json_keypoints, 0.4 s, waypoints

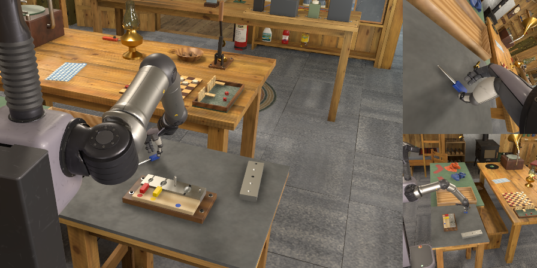R 585 -66 30, 0 -1 -100, 54 84 0, 26, tips 12 20 104, 20 59 105, 5 59 105, -8 34 55. Base. Camera -605 -501 816, 85 20 -49, 24 -97 3
{"arm": {"points": [585.1, -65.4, 149.7, 572.8, -85.5, 29.8, 597.5, -46.6, 29.6], "thumb": [12.2, 20.1, 104.2], "index": [20.3, 59.0, 105.2], "middle": [5.3, 58.7, 105.4], "ring": [-8.3, 33.8, 55.3]}, "base": [0.0, 0.0, 0.000]}

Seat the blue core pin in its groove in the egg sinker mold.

{"arm": {"points": [585.1, -65.1, 133.9, 576.3, -80.2, 14.0, 594.5, -51.8, 13.8], "thumb": [12.3, 26.5, 104.2], "index": [20.3, 51.3, 105.3], "middle": [5.3, 49.5, 105.5], "ring": [-8.3, 33.7, 54.7]}, "base": [-0.2, -0.2, 0.000]}
